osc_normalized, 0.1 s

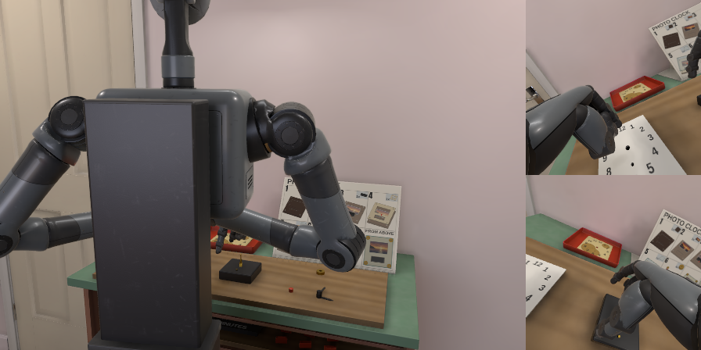R 413 -18 931, 5 23 -97, 95 -31 -3, 54, tips 17 -1 124, 28 93 125, 6 44 75, -13 40 67. L 454 189 928, 29 -30 -91, -94 12 -33, 0, tips 23 -44 81, 24 -48 124, 6 -44 75, -13 -40 66. Base. Camera -789 -277 1406, 97 12 -21, 13 -99 1

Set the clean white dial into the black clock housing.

[0.039, 0.153, -0.010, -0.002, 0.000, 0.019, -0.12, 0.000, 0.000, 0.000, 0.000, 0.000, 0.000, 0.000, 0.000, 0.000, 0.000, 0.000, 0.000, 0.033, 0.153, -0.009, -0.001, 0.001, 0.018, 1.00, 0.000, 0.000, 0.000, 0.000, 0.000, 0.000, 0.000, 0.000, 0.000, 0.000, 0.000, 0.000, 0.000, 0.000, 0.000]
